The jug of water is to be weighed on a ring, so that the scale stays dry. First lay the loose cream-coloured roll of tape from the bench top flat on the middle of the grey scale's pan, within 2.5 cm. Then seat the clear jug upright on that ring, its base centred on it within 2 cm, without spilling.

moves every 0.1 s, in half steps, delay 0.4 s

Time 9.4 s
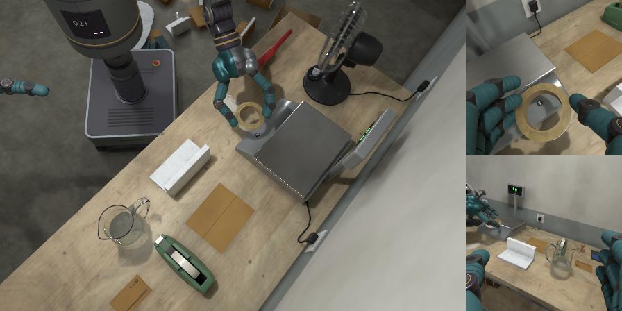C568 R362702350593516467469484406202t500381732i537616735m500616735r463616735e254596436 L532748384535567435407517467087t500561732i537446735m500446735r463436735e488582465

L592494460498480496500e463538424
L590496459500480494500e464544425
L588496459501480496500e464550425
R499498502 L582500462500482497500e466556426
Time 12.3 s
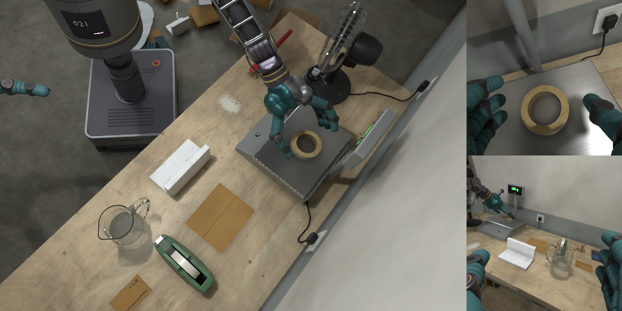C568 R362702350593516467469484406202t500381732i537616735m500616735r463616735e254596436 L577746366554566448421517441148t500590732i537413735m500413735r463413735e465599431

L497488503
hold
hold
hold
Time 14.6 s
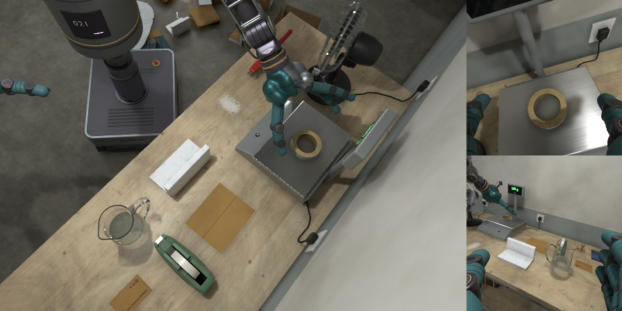C568 R362702350593516467469484406202t500381732i537616735m500616735r463616735e254596436 L575736368554566448421518441202t500618732i537336707m500383734r463339709e463591436

L438490474499512502500t500489500m500511500
L421490467499516502500t500492500m500511500e479484503
L406490459497518503500t500494500m500511500
L402490458499520504500t500495500m500511500
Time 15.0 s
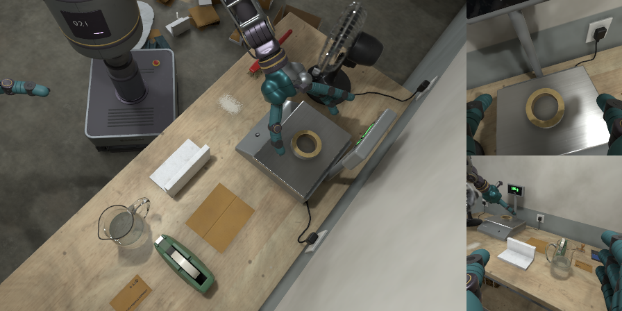C568 R362702350593516467469484406202t500381732i537616735m500616735r463616735e254596436 L571736366552566446420517443190t500610732i537336706m500393735r463342712e462590436

L400490457499520504500t500494499m500511500
L399490456498520506500t500493499m500511500e485482508
L399490456498520506500t500492500m500504500e489484509
L400488457498522506500t500491500m500504500e491486508
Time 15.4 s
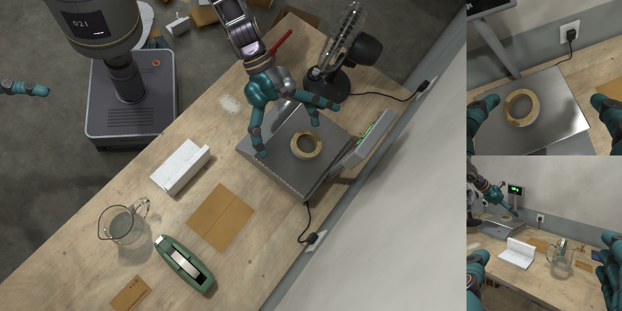C568 R362702350593516467469484406202t500381732i537616735m500616735r463616735e254596436 L553735358544567440413515453166t500601733i537336706m500407735r463342712e456585437

L399488456498522506500t500491500m500504500e489488507
L401490455499522504500t500491500e492490506
L399490456499522504500t500501500i500501501m500504500r500494495e492494503
L400490457498522506500t500502500i500501500m500501500r500494494e493496502
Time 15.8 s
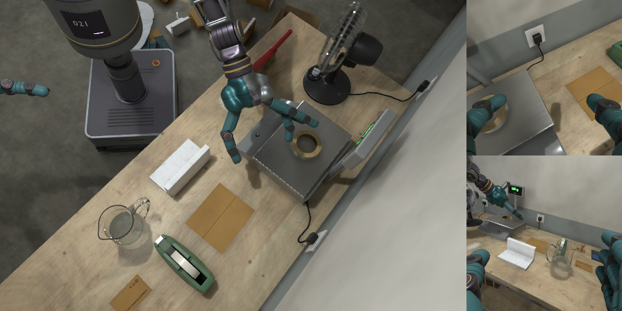C568 R362702350593516467469484406202t500381732i537616735m500616735r463616735e254596436 L531733348533567433407512466149t500593732i537336706m500415735r463342712e451581438

L400490457498522506500t500497500i500500499e494498500
L401490455498522506500t500499500i500499499m500501500r500496496e496500499
L401488455498520506500t500495500i500502502m500506500r500496497e497500497
L401488455496520505500t500497500i500499500m500499500r500494494e495502496
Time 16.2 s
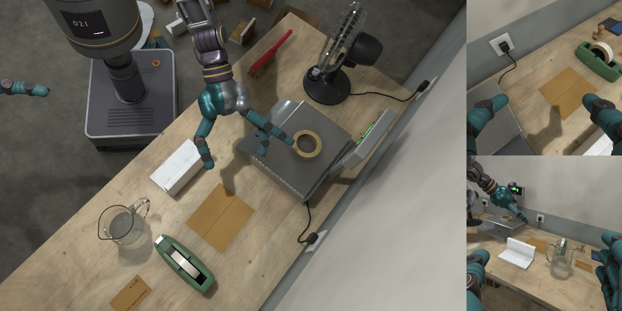C568 R362702350593516467469484406202t500381732i537616735m500616735r463616735e254596436 L509732338521567429402510480141t500589732i537337707m500420735r463340710e447578439

L400488457496522505500m500498500r500494494e495506493
L400490457498522506500i500499499r500497497e497508492
L401488455498522506500e498508490
L401490455499522504500e498512487
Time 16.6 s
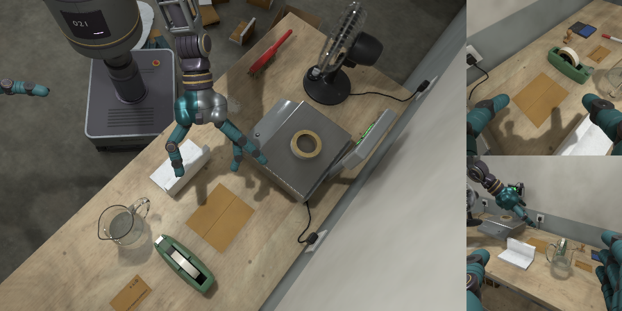C568 R362702350593516467469484406202t500381732i537616735m500616735r463616735e254596436 L488730328509566426400507494134t500585732i537337707m500423735r463339710e444577439

L403490457499522504500e497514485
L403490457496520505500e499516483
L403490457496520505500e497520482
L404490458498520506500e496522480
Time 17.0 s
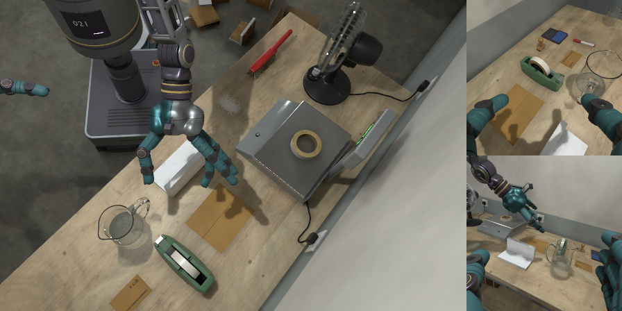C568 R362702350593516467469484406202t500381732i537616735m500616735r463616735e254596436 L466729318496566425401504510136t500584732i537336707m500420735r463336706e442578438

L412490462499520504500e498522480
L424490466497518503500
L446492477497512503500
L465496486497508503500
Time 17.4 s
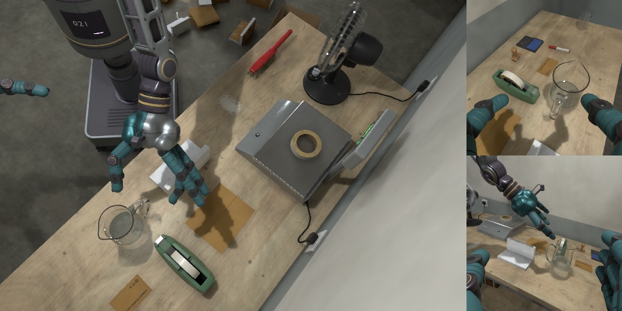C568 R362702350593516467469484406202t500381732i537616735m500616735r463616735e254596436 L445728308483564425403502524136t500584732i537336706m500420735r463336707e440580435

L484496494
hold
hold
hold
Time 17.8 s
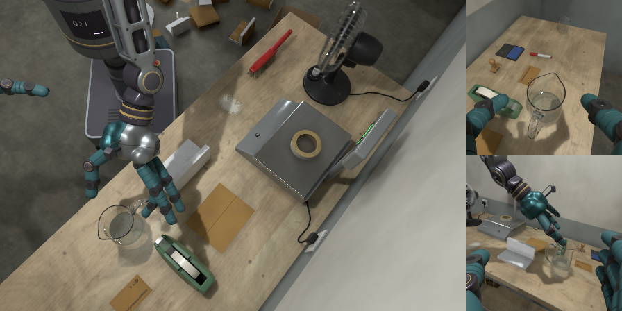C568 R362702350593516467469484406202t500381732i537616735m500616735r463616735e254596436 L431726302475563427406501533136t500584732i537336706m500420735r463336707e439582433

hold
L500496503
L502496501
L503496503
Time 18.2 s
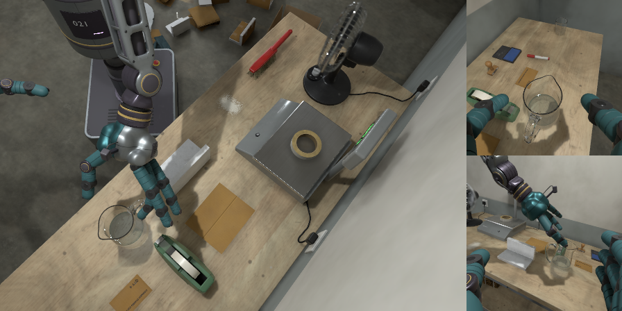C568 R362702350593516467469484406202t500381732i537616735m500616735r463616735e254596436 L431727302474563427406501534136t500584732i537336706m500420735r463336707e439583433

hold
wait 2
L498514496t500498500m500501500
L496534486t500493500i500503503m500509500r500503503
L493554478t500497500i500500501m500502500r500499500
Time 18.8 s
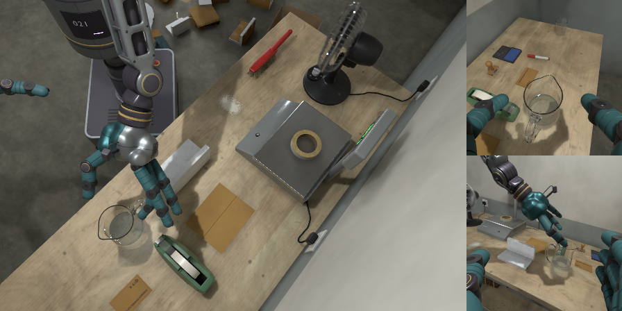C568 R362702350593516467469484406202t500381732i537616735m500616735r463616735e254596436 L431727302474563427406500533136t500584732i537336706m500420735r463336707e439583433

L492560475t500496500i500501501m500505500r500501501
L494554479t500489500i500504504m500515500r500504504
L497544485t500498500i500499499m500504500r500500499
L498532490t500495500m500505500r500497497
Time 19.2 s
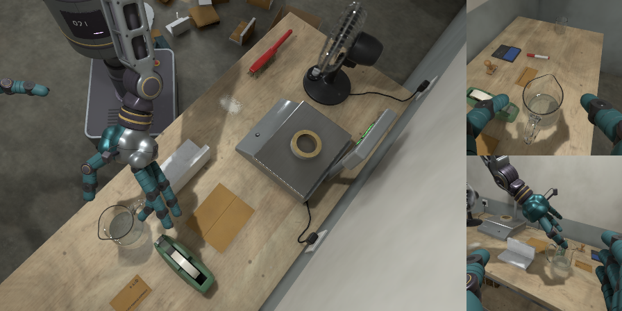C568 R362702350593516467469484406202t500381732i537616735m500616735r463616735e254596436 L430732300474563427406500534128t500581732i537337707m500424735r463337708e438588428

L498526493t500493500m500504500
L500512497t500491500m500505500
Lt500499500
Lt500493499i500504503m500514498r500506505
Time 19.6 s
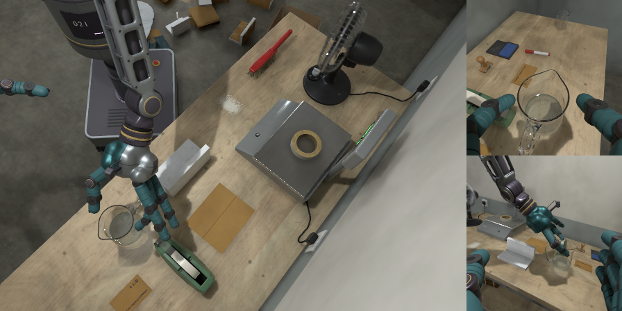C568 R362702350593516467469484406202t500381732i537616735m500616735r463616735e254596436 L429743295474563427406500534115t500575732i537338709m500432735r463339709e436598421

Lt500498500i500500499m500502500r500499500
L500498503t500493500i500499499
Lt500490500
Lt500488500r500499499
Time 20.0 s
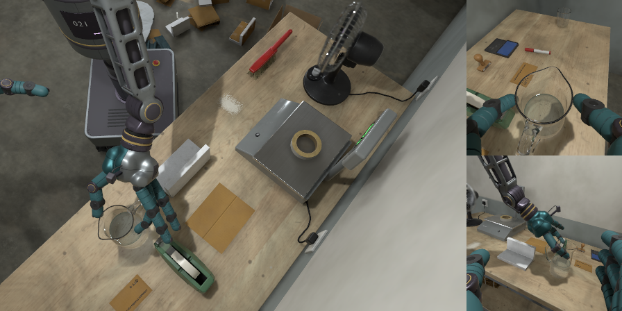C568 R362702350593516467469484406202t500381732i537616735m500616735r463616735e254596436 L429746294474563427406500534104t500569732i537336707m500437735r463336707e435599420

Lt500488500
Lt500496499i500502502m500511499r500502502
Lt500487497i500509508m500529495r500509507
L504496501502500501500t500477495i500510508m500543490r500510508
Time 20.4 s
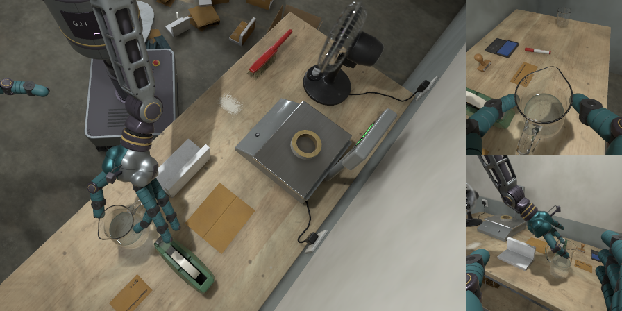C568 R362702350593516467469484406202t500381732i537616735m500616735r463616735e254596436 L428746294474563427406501534095t500561732i537336706m500438735r463336706e435599420

Lt500474495i500510508m500543490r500510508
Lt500472494i500510508m500543490r500510507
Li500510507r500510507
Li500511507r500511507
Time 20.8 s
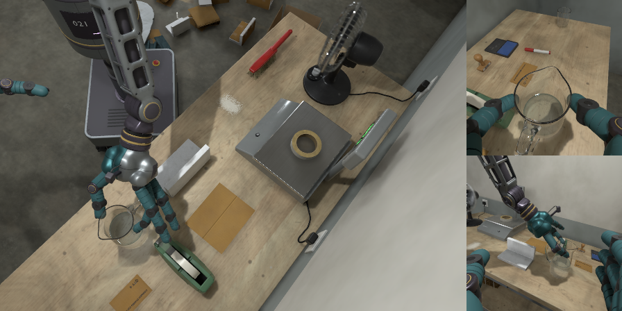C568 R362702350593516467469484406202t500381732i537616735m500616735r463616735e254596436 L428746294474563427406500534091t500559732i537341711m500440734r463341711e435599420

Li500510506r500511507
Li500511506r500511506
L502486504i500511506r500511506
L502474504i500509505r500511506
